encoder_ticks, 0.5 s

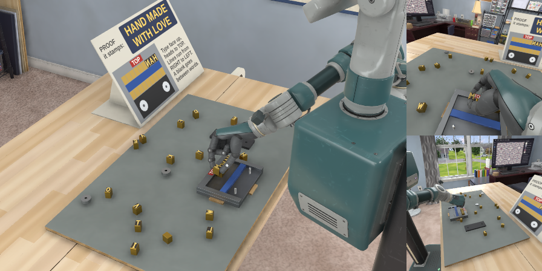R joints 86 59 -114 135 -159 39 -75, 417 -25 71, -3 49 -87, 97 21 8, 6, tips 15 32 124, 16 61 125, 7 44 65, -10 41 58, -22 41 52. Torso joints 751. Camera -283 707 885, 59 -57 -58, -70 -72 0
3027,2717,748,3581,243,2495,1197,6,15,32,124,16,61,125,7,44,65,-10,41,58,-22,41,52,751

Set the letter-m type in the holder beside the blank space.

3009,2720,752,3565,244,2455,1163,0,15,39,123,16,54,124,7,44,65,-10,41,58,-21,41,52,750
